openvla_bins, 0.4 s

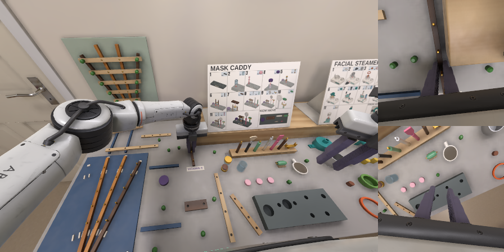R 430 111 385, 0 70 71, 86 36 -36, 30. L 11 119 634, 0 71 70, 99 -10 10, 11. Base. Head -7 45. Camera 548, 0 -71 -71

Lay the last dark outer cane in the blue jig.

128 128 128 128 128 128 60 115 101 94 128 115 115 0 128 128 128 128 128
